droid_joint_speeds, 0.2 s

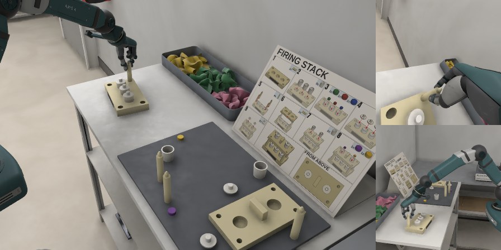R joints -8 29 92 22 0, 686 109 92, 0 0 -100, 99 14 0, 8, tips 15 30 125, 16 61 126, 6 45 62. Torso joints 490. Base. Camera -92 -845 688, 62 52 -59, 65 -76 0

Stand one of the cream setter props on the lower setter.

[0.02, -0.15, -0.05, 0.20, -0.02, 0.76, -0.001, -0.050, -0.004, 0.000, 0.054, -0.005, 0.000, -0.003, 0.023, 0.000, 0.000, 0.000, 0.00]
